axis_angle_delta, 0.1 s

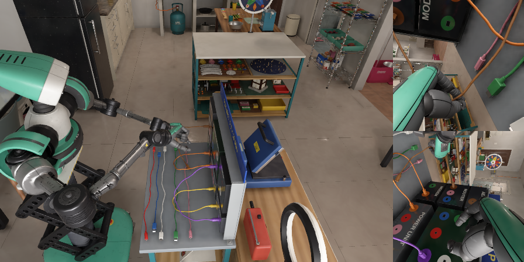R 592 -40 1082, 76 1 -65, -1 100 0, 17, tips 15 25 125, 15 70 126, 7 44 74, -10 40 66, -21 39 60. L 537 319 833, 0 58 -82, -100 -1 0, 0, tips 14 -42 125, 17 -51 126, 7 -45 63, -10 -43 56, -22 -41 51. Base. Camera 568 -888 1840, 5 78 -62, 100 -5 2

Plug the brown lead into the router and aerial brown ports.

right position: 0.0 0.0 0.0; gripper: 1.7; thumb: 0.0 0.0 0.0; index: 0.0 0.0 0.0; middle: 0.0 0.0 0.0; ring: 0.0 0.0 -0.1; little: -0.1 0.0 -0.1
left position: 0.7 -1.0 0.0; rotation: -0.77 -0.57 0.30 0.1; thumb: 0.1 -1.0 -0.3; index: 0.1 1.0 -0.4; middle: 0.0 0.0 0.0; ring: 0.0 0.1 0.0; little: 0.0 0.0 0.0
